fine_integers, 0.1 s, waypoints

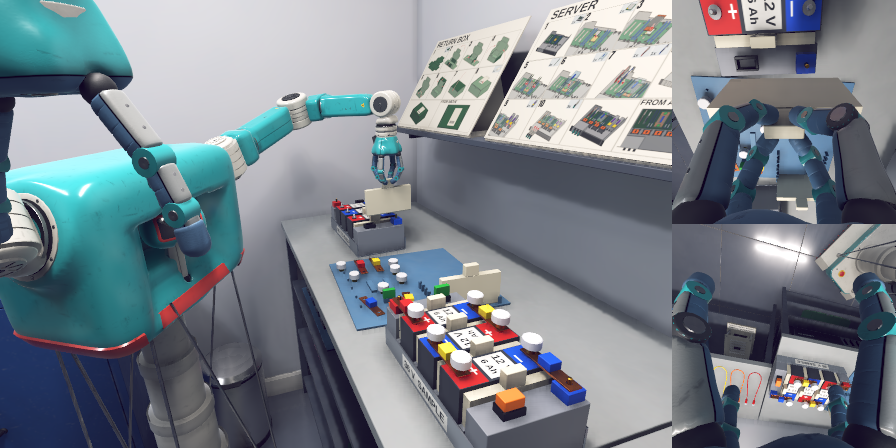R 388 -418 1275, -1 0 -100, 0 100 0, 126, tips 0 -73 123, 72 0 123, 0 72 123, -72 0 123. L 426 515 1091, 0 1 -100, 27 96 1, 17, tips 0 15 121, 15 0 122, 0 -16 122, -15 0 122. Base. Camera 587 -578 1341, -27 91 -32, 96 26 -7
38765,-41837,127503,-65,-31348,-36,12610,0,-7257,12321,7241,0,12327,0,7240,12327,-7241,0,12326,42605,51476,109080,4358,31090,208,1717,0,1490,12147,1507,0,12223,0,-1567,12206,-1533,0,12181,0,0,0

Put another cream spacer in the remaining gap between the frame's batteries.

38810,-41847,127489,-67,-31355,-35,12610,0,-7253,12323,7235,0,12329,0,7235,12329,-7235,0,12329,40647,53878,109410,5090,31012,51,314,0,-342,10929,-1358,0,10180,0,1221,10278,1241,0,10248,78,0,0
